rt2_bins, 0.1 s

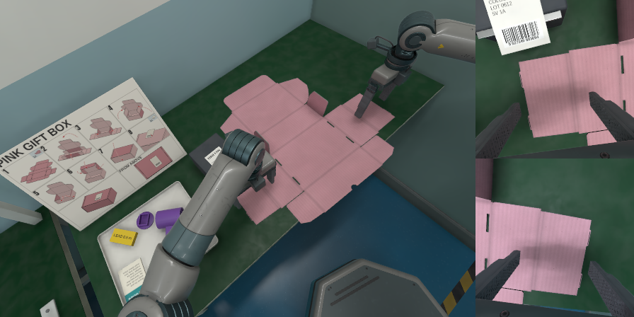R 694 -261 793, -1 4 -100, 18 -98 -4, 116. L 601 243 792, 1 -4 -100, 18 -98 4, 116. Base. Camera 373 322 1441, 48 -11 -87, -42 -90 -12

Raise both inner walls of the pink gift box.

0 128 128 124 128 128 128 24 128 128 124 128 128 128 25 128 128 128
